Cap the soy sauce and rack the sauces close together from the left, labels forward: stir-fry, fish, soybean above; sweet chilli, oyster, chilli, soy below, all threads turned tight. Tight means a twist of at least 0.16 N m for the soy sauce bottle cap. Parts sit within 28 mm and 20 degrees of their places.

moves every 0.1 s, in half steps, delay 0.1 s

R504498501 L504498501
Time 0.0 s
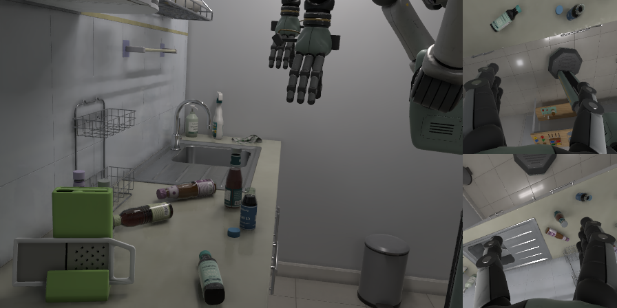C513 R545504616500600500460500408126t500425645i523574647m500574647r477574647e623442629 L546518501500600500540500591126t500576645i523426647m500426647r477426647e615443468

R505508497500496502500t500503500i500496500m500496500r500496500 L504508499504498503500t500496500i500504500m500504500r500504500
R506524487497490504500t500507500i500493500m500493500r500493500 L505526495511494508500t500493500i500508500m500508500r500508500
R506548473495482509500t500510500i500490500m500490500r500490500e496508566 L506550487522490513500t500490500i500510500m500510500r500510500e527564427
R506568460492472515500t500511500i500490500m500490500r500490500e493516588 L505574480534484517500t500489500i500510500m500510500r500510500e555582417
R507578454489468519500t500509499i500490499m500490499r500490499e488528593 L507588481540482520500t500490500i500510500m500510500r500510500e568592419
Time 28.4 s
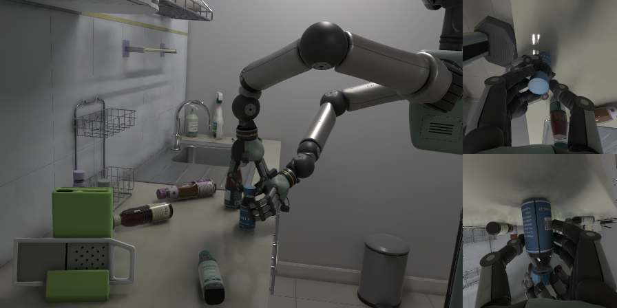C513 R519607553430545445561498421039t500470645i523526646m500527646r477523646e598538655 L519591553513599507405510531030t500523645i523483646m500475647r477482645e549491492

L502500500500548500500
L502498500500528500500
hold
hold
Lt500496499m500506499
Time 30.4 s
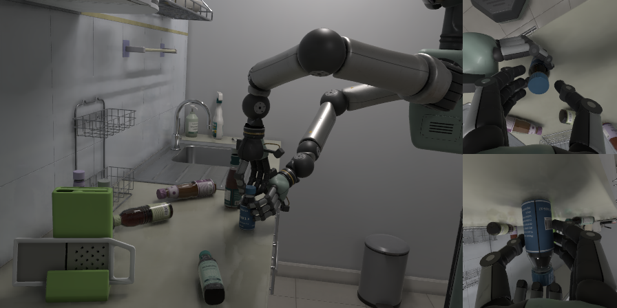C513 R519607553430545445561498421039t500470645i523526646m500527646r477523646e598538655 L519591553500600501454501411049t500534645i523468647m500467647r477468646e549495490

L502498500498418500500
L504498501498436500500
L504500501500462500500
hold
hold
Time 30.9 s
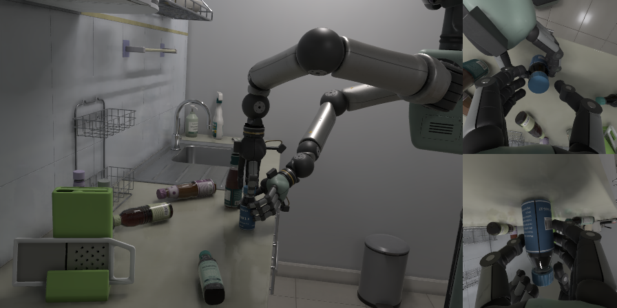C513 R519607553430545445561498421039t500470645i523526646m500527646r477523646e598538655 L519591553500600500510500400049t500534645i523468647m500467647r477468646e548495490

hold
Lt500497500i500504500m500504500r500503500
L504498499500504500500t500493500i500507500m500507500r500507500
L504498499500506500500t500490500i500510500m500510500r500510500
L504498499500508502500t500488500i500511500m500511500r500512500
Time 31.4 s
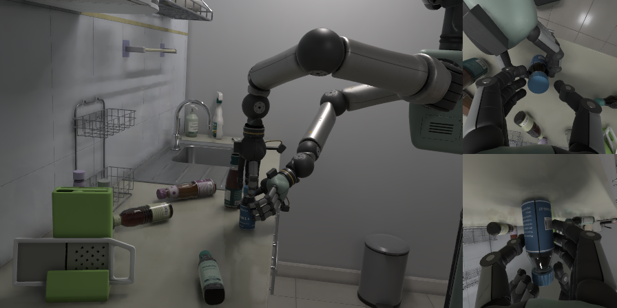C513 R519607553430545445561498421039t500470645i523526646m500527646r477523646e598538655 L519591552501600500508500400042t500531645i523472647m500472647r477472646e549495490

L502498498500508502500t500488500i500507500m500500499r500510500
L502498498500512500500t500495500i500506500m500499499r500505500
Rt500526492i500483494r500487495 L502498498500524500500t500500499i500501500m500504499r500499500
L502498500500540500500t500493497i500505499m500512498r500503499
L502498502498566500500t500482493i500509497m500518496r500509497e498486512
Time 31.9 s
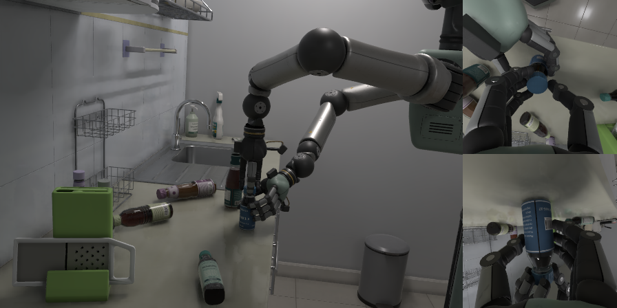C513 R520607553430545445561498421039t500470645i523526646m500527646r477523646e598538655 L519591552500600500492500400032t500522645i523482647m500472647r477481647e549495490

L500498502498588500500t500475489i500513495m500520494r500513495
L500498500500600500500t500477489m500520494
L500498500500600500500t500477490i500508497m500524493r500506498e498488512
L500498502498600500500t500480491i500506498r500503500
L502496502498602500500t500481492r500502500
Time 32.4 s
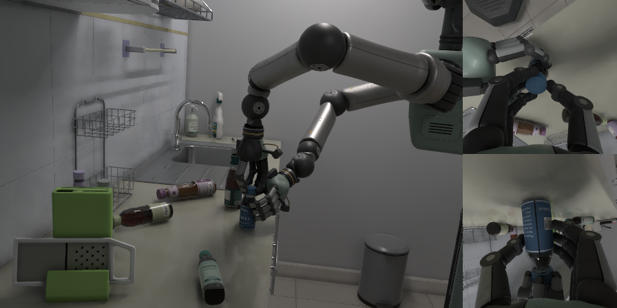C513 R520607553430545445561498421039t500470645i523526646m500526646r477523646e598538655 L519591552500600500421500439028t500518644i523489644m500472647r477490643e549491492

L502496502500602500500i500505498m500524493e500484512
L502498502500602500500t500482492i500504498r500501499
L504498503500602502500t500483493i500504499m500523494r500501500e497502510
L504498503498602502500i500503499
L504498501498600500500t500484493m500522494
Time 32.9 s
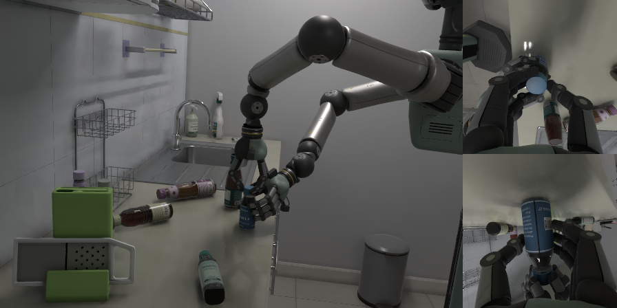C513 R519607553430545445561499421039t500470645i523526646m500526646r477523646e598538655 L518591553500600500404500529028t500518644i523489645m500472647r477490644e549489493

L504498501500602500500e499500504
L504498501500602500500t500484494r500499500e498508500
L504498501500602502500t500485494i500503499
R501502504 L504498501500602502500i500502499m500521494
L506498501500598500500t500485494e497506504
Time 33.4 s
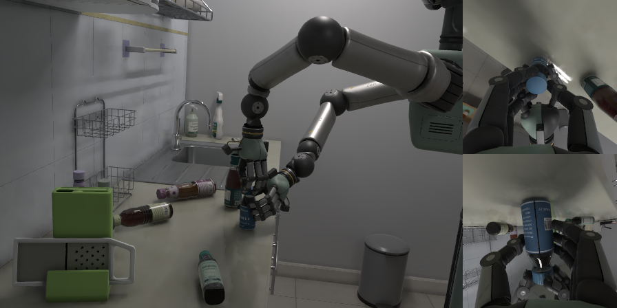C513 R519607553430545445561499421039t500470645i523526646m500526646r477523646e598538655 L519591554500600500467500595029t500519644i523488645m500472647r477490644e549488494

L506498501500584500500
L504498499500566500500
L502498498500540502500
Li500505498r500498501
hold
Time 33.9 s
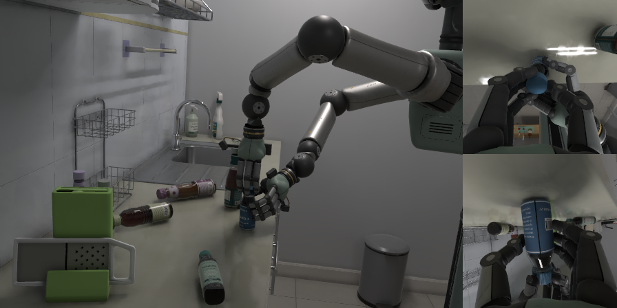C513 R519607553429545446560498420038t500470645i523526646m500526646r477523646e598538655 L519591554500600500525500597028t500519644i523488645m500473648r477491644e549488493

hold
Rt500513497i500491498m500491498r500493498 Lt500492498i500501500m500511498r500499501
R504500503t500500501i500499500m500499500r500499500 L502496500t500499500i500499500m500500501r500500499
R504498503t500499500i500501500m500501500r500501500 Lt500501500m500499500r500499500
L502496500i500499500
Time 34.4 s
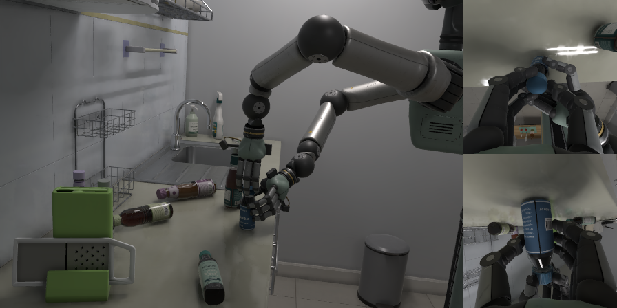C513 R519607553430545445561498420041t500469645i523527646m500527647r477524646e598538655 L519591554500600500525500597031t500520645i523487645m500471648r477491643e549488493

R504496503t500500499i500501500m500501500r500501500 L502494500
R506496503t500500499i500501500m500501500 L504494501500498500500
R513494510t500496500i500505500m500505500r500505500 L504492501500490500500
R527492520t500491500i500510500m500509500r500512500e503490521 L502492500500478500500m500502499
R549488537t500488500i500512500m500511500r500518499e512484544 L502494500500450500500t500499499r500498500
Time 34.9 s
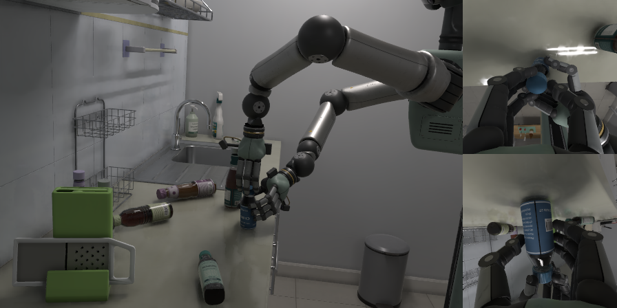C513 R521607555430545445561498421047t500466645i523530646m500531647r477529647e598537658 L519591554500600501520499598032t500521644i523486645m500470648r477491644e549489493

R565482550t500491500m500509500r500513499e520484559 L502496502500422500500
R562482547t500496500r500506500e522484558 L502496502500406500500t500498499i500501499m500503500
R549486537e518488543 L502494502500400502500
R527490520 L502496498498398502500m500504500
Rr500499500 L502498498500398500500
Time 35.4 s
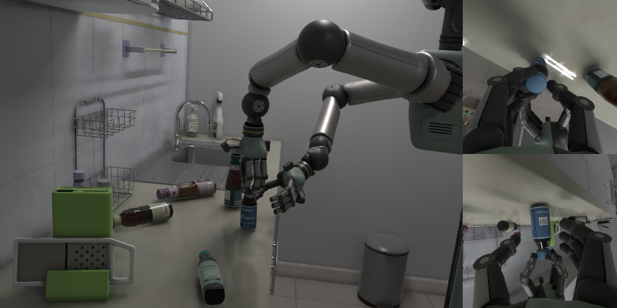C513 R535603566430545445561498421066t500457645i523541646m500541647r477542646e603533671 L519590554500600500445500584032t500520644i523486645m500470648r477489644e549492492

L502498500500398500500e496514501
L502496498500398500500t500498500m500504499
L502496500500400500500e497506504
L504496501500398500500i500502500r500501500e499492508
L504496501500398502500m500504499
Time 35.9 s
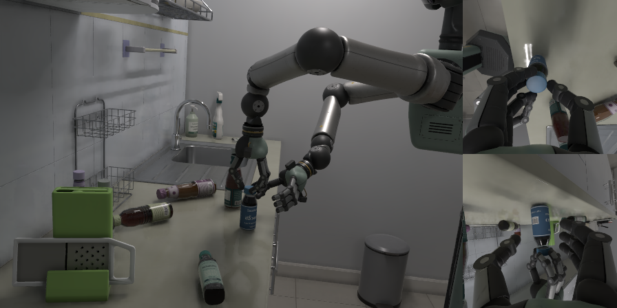C513 R535603565430545445561498421066t500458645i523541646m500541647r477542646e603533671 L518591553501600500400501505032t500520644i523487645m500471648r477489644e548494491

L504496501500398502500m500505499e498506502
L504498499500400500500e499498504
L502496498500406500500i500501499e501488504
L504498501500428500500
L504502501500454500500
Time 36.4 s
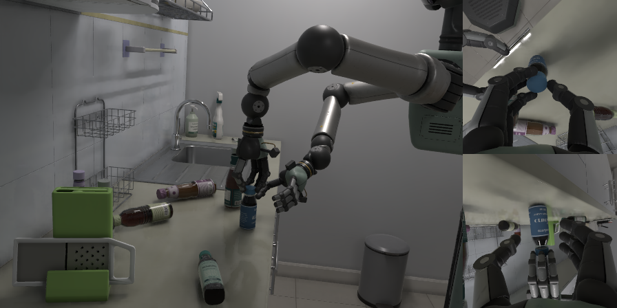C513 R535603565430545445561498421066t500458645i523541646m500541647r477542646e603533671 L519591553500600500434500425031t500521644i523487645m500471648r477490644e549493491

L504504501500478500500t500497499
L504504499
L504504499
L504504499500500500500t500497499
hold
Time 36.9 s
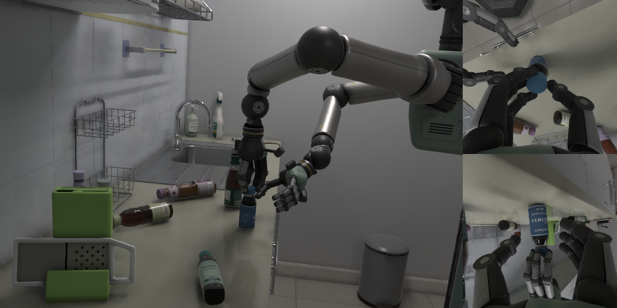C513 R535603565430545445561498421066t500458645i523541646m500541647r477542646e603533671 L519591553500600500446500416031t500520644i523488644m500472647r477490644e548494491

hold
L504502501t500501500i500496501m500501500r500496500
L504500501t500506500i500488501m500497500r500488501
L504500499t500512500i500482501m500493499r500482501
L504498499t500515500i500476501m500489499r500476502
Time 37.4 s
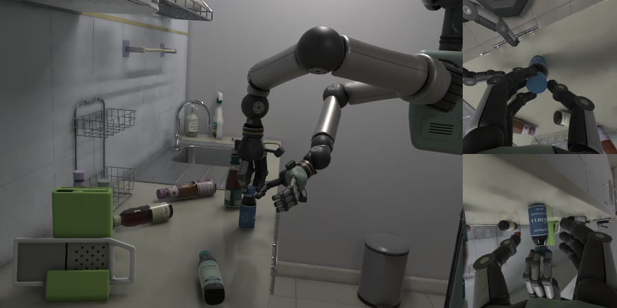C513 R535603565430545445561498421066t500458645i523541646m500541647r477542646e603533671 L519591553500600500446500416035t500523644i523482645m500470647r477484644e548494491

Lt500511501i500486501m500491499r500483502
L504494503i500494501m500495500r500492502
L502488502m500499500
L502480500m500502500r500501500
L502466500t500501500m500503500
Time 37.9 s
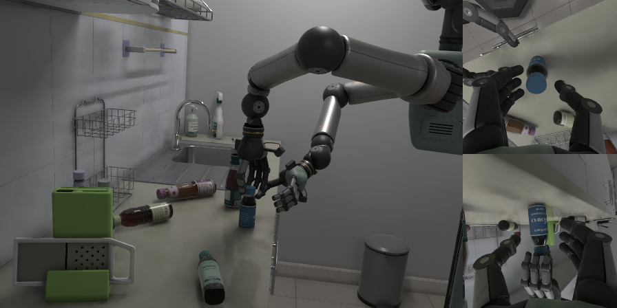C513 R535603565430545445561498421066t500458645i523541646m500541647r477542646e603533671 L519590553500600500446500416056t500535645i523465647m500461647r477466647e549494491

L504456503m500504500e505468505
L504456503m500504500e507458509
L504466501e505470507
L502482500
L502492500
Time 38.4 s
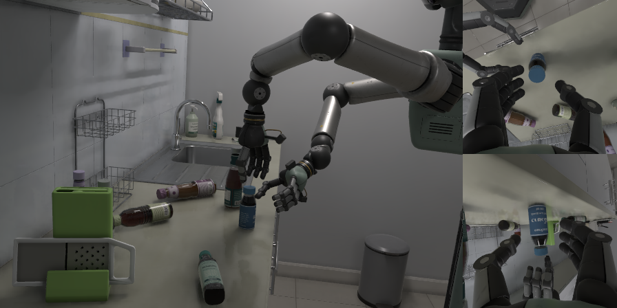C513 R535603566430545445561498421066t500458645i523541646m500541647r477542646e603533671 L519581553500600500446500416052t500536645i523466647m500465647r477466646e550487491

hold
hold
R512490516 L500498484504504503500t500502500i500499500m500499500r500498500
R521478537 L496498461507508507500t500505500i500495500m500495500r500494500
R533464563500500498500 L490502430515514510500t500509500i500492500m500492500r500491500
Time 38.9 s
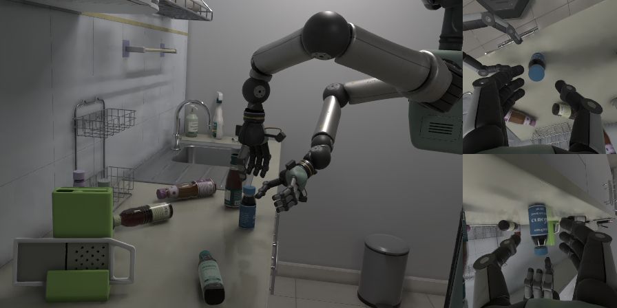C513 R536602568430545445561498421066t500458645i523541646m500541647r477542646e605531675 L518581550499600502444501417053t500536645i523465647m500465647r477466646e553488485

R544452583e545448579 L481504406518522513500t500511500i500489500m500489500r500489500
R552446599e562440590 L476512387516528516500t500512500i500488500m500488500r500489500
R555442605498498500500e585450597 L472518385512532518500t500512500i500488500m500488500r500488500
R555442611e605464596 L470524385502536516500
R553440611e615458587 L468528388492540515500r500495500
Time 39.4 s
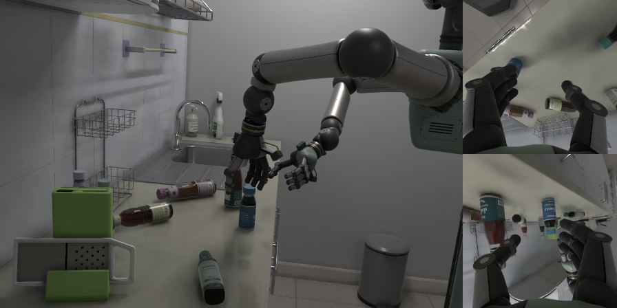C513 R548589592431546444562497421066t500458645i523541646m500541647r477542646e625518699 L511584523488598517426503433083t500550645i523450647m500450647r477450647e570499458

R553440609e630466578 L470530388483542508500e522526477
R555442611498498498500e644472568 L470534385475540502500e505518493
R553442609e646466552 L472532387472538496500e484502514
R555438609e646464536 L472530387471534490500e470488528
R557438607e654472523 L469526394472530484500
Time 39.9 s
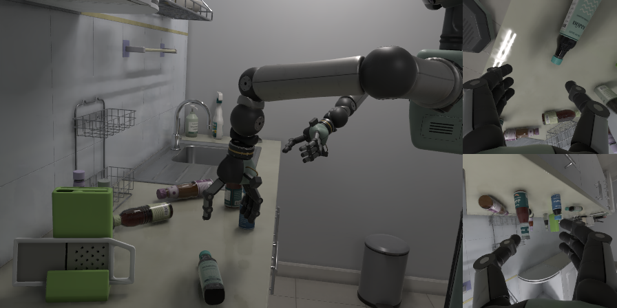C513 R562573621432546443562496422066t500458645i523541646m500541647r477542646e663509715 L502593492490599504407492464089t500554645i523447647m500447647r477447647e571502456

R557440605e651488506 L469522407472526482500
R557440607 L473514433478520485500
R559440608500500502500 L482508457485512490500
R562440604 L493502481
R564440602 L501498494
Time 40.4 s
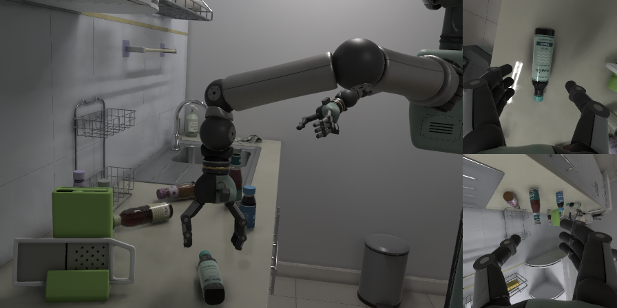C513 R578557649431545443562496422066t500458645i523541646m500541647r477542646e703511712 L496599472503599487402500483089t500554645i523447647m500447647r477447647e561500467

R562442598502500500500
R559446592502502500500e570532466
R544460571e544528474
R528474546500500500500
R515486524
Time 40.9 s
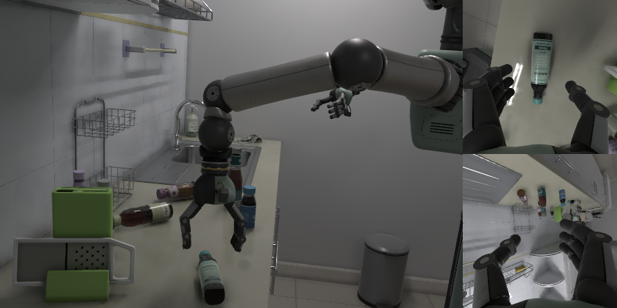C513 R592544671430545445561498421066t500458645i523541646m500541647r477542646e720519704 L496598472502599486402500483089t500554645i523447647m500447647r477447647e561501467

hold
hold
hold
R502498500
hold
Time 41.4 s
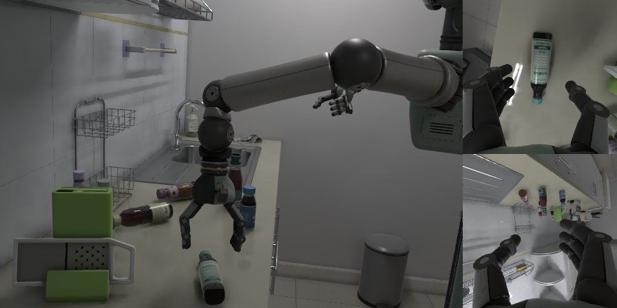C513 R593543673430545444561498421066t500458645i523541646m500541647r477542646e720519704 L496598472502599486402500483089t500554645i523447647m500447647r477447647e561501467

R500498500 L502500498
hold
hold
hold
L502512500t500496500i500503500m500503500r500503500
L502528500t500492500i500507500m500507500r500507500
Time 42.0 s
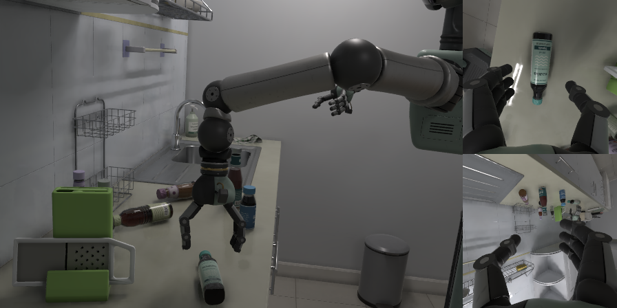C513 R593543673430545444561498421066t500458645i523541646m500541647r477542646e720518704 L496600472502599486402500482088t500553645i523448647m500448647r477448647e561501467

L500550500500502500500t500489500i500510500m500510500r500510500e488530510
L500566500t500490500i500511500m500511500r500511500e486540514
L502564498i500512500m500511500r500512500e488538510
L500548500t500495500i500512500m500512500r500512500e492532511
L502528498t500496500i500512500m500512500r500512500e495518507
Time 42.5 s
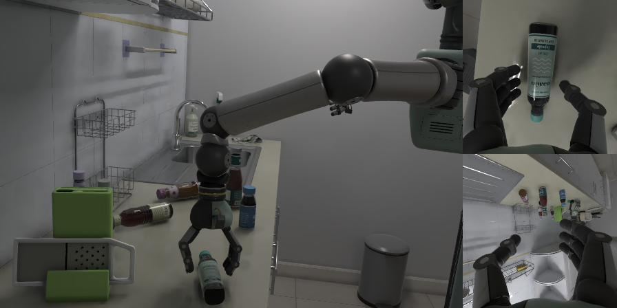C513 R592543673430545444561498421066t500458645i523541646m500541647r477542646e720518704 L495615472503599486401500483062t500542645i523463647m500463647r477463647e558510470

L502512500t500494500i500512500m500512500r500512500
Lt500491500i500506500m500507500r500506500
Lt500489500i500501500m500505500r500501500
Lt500488500m500505500
L502498498t500498499i500503499m500502499r500502499
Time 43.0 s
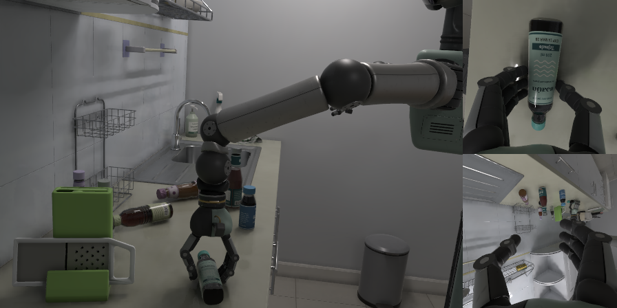C513 R593543673430545444561498421066t500458645i523541646m500541647r477542646e720519704 L495617472502599486401500483042t500532646i523471647m500473647r477471647e558510470

Lt500490497i500509498m500508498r500508498
Lt500481493i500514497m500514496r500514497
Lt500475491i500514497m500515496r500514497
Lt500473490i500516496m500517495r500516496
Lt500474491
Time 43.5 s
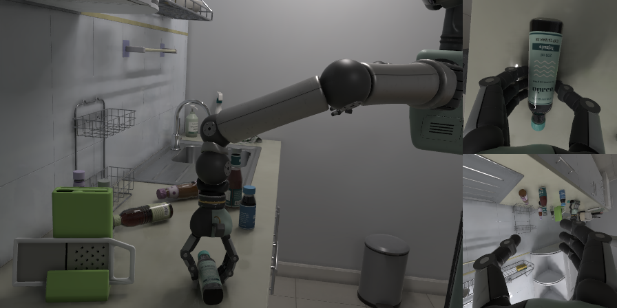C513 R593543673430545444561498421066t500458645i523541646m500541647r477542646e720519704 L495617472502599486401500483038t500530644i523475646m500475646r477475646e558510470

Lt500476491i500515496r500515496
Lt500476492i500514497m500515496r500514497
L502494500
Lt500477493i500513497r500513497
Lt500478493m500514496
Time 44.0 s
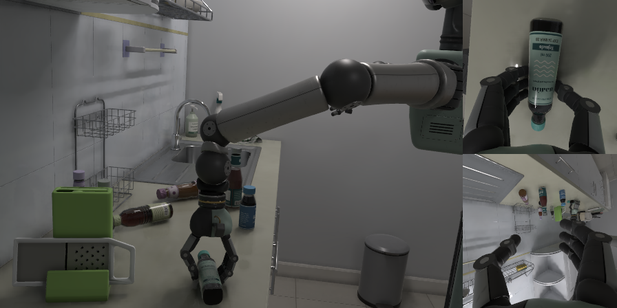C513 R593543673430545444561498421066t500458645i523541646m500541647r477542646e720519704 L495617472502599486401500483037t500530644i523475647m500475647r477475647e558510470

Lt500479493i500512496r500512496
Lt500480494r500512497
L502490500m500513496
L502480502t500480494i500511497r500511497
L497460508502498502500
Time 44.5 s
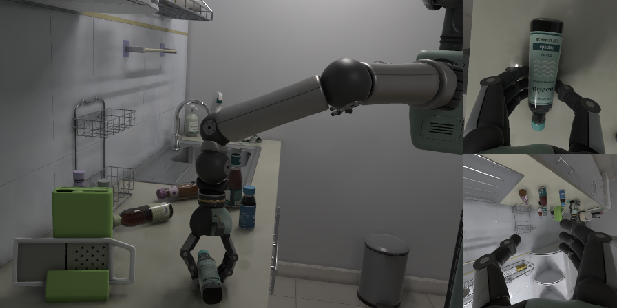C513 R593543673430545444561498421066t500458645i523541646m500541647r477542646e720519704 L495615472502599486401500483038t500531644i523475647m500476647r477476647e558510470

L487438518505492507500
L474422537510486514500
L464414555515478520500
L454412568519472525500
L446412577520470529500
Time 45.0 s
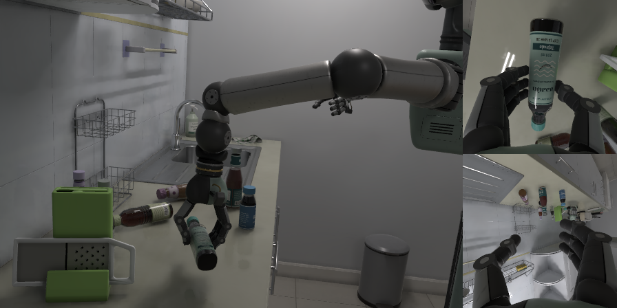C513 R593543673430545444561498421066t500458645i523541646m500541647r477542646e720519704 L487596483489599497406489467038t500531644i523475647m500476647r477476647e562504465

L444416581522468529500
L441418582524466530500e502482500
L441420582526464530500e500486502
L441420584526466532500e495488507
L441422582524466532500
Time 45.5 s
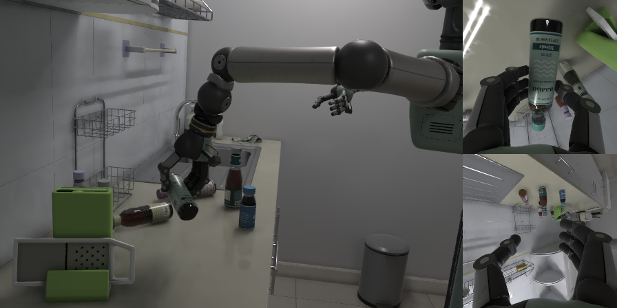C513 R593543673430545444561498421066t500458645i523541646m500541647r477542646e720518704 L470574506461592510427476436038t500531644i523475647m500476647r477476647e563500465

L443422585526466530500
L445420587526466532500
L445420583524466532500
L447416583523468534500
L447416583523472536500e474484541
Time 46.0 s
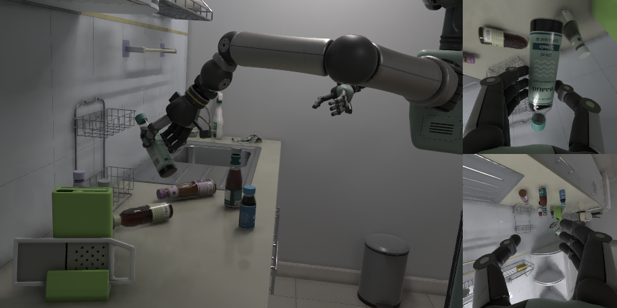C513 R593543673430545444561497421066t500458645i523541646m500541647r477542646e720518704 L453553528433574512458476412038t500531644i523475647m500476647r477476647e558498472

L445418583523474538500e471486548
L443422583523476538500e470492554
L441428582522478540500e469498560
L438432582522480544500e466504568
L436440578522482546500e467510572
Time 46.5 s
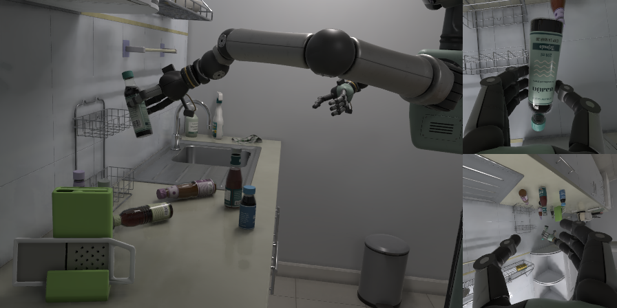C513 R593543673430545444561497421066t500458645i523541646m500541647r477542646e720518704 L436532551410543507486487402038t500531644i523475647m500476647r477476647e550496486

L439448572522486544500
L449458559519490537500
L464470539512492526500
L479482519506496517500
L493492505
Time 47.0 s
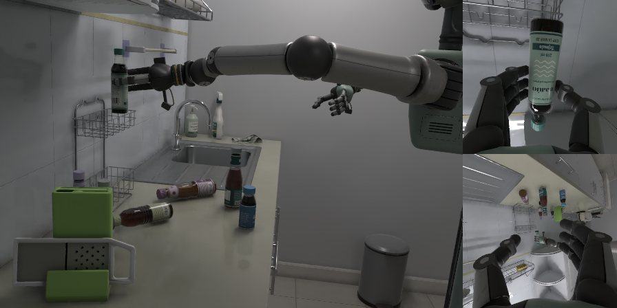C513 R593543673430545444561497421066t500458645i523541646m500541647r477542646e720519704 L423522565401515502498499400038t500531644i523475647m500476647r477476647e544499502

L503498496500500502500
hold
Lt500481495r500512497
hold
hold
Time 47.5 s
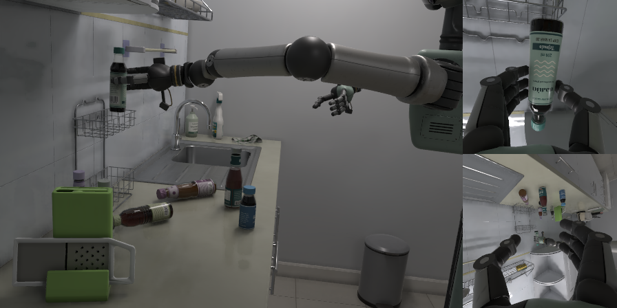C513 R593543673430545444561498421066t500458645i523541646m500541647r477542646e720518704 L423522565401514502498499400038t500531645i523475647m500476647r477476647e544499502

L500498498
hold
hold
hold
L490498501
